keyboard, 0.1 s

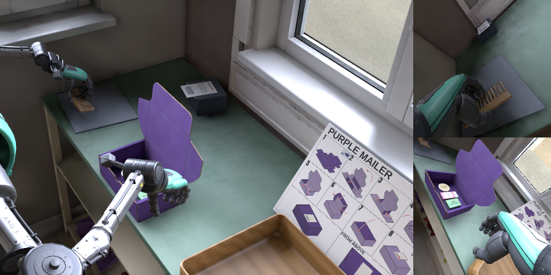R -62 950 927, 0 100 -1, 45 1 89, 40, tips 15 19 124, 21 74 125, 4 74 125, -13 75 122, -28 77 109. L -387 1077 1548, 0 100 2, -85 1 -52, 42, tips 15 -16 124, 21 -72 125, 4 -74 126, -12 -68 121, -28 -90 109. Base. Camera 1141, 3 62 78, 100 -5 0

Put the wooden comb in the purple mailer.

L> d12 r1 s18 x15
